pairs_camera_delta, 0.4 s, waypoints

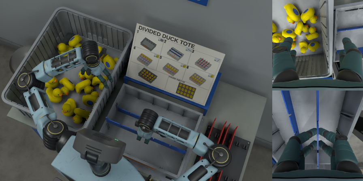R 43 203 1614, -2 40 92, -39 84 -37, 0, tips 18 -6 130, 19 7 130, -19 7 131, -19 -6 130. L -179 -65 1618, 1 42 91, 85 47 -23, 112, tips 19 66 131, 19 -66 131, -19 -66 131, -19 66 131. Base. Camera 1699, -1 -41 -91

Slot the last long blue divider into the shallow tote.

R: position x=+2 y=+2 z=+5 rotation rx=+0.1 ry=-0.1 rz=+0.1 thumb thumb_x=+0 thumb_y=+23 thumb_z=-14 index index_x=+0 index_y=-35 index_z=-27 middle middle_x=+0 middle_y=-38 middle_z=-29 ring ring_x=+0 ring_y=+36 ring_z=-29 | L: position x=+1 y=+0 z=+0 rotation rx=+0.1 ry=+0.0 rz=+0.0
